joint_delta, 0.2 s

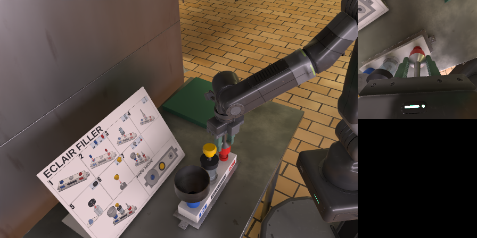R joints 0 23 97 0 60 -120, 472 -62 969, 0 0 -100, -86 -51 0, 41. Torso joints 418. Camera 625 575 1668, -2 -74 -67, -99 8 -7

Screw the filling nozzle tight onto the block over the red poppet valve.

R500502502500496501495
